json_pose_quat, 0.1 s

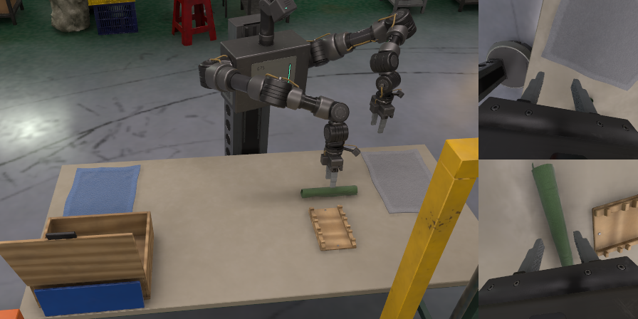R 598 30 65, 16 -6 -98, 93 -31 17, 54. L 493 305 181, 0 0 -100, 99 -17 0, 50. Base. Camera 1681 -864 1259, -71 32 -63, 41 91 1
{"right": {"position": [0.598, 0.030, 0.065], "rotation": [0.071, 0.808, 0.583, 0.050], "gripper": 0.054}, "left": {"position": [0.493, 0.305, 0.181], "rotation": [0.000, 0.765, 0.644, -0.001], "gripper": 0.050}, "base": [0.000, 0.000, 0.000]}

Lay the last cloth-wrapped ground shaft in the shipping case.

{"right": {"position": [0.599, 0.032, 0.061], "rotation": [0.071, 0.807, 0.583, 0.052]}, "left": {"position": [0.492, 0.305, 0.181]}}
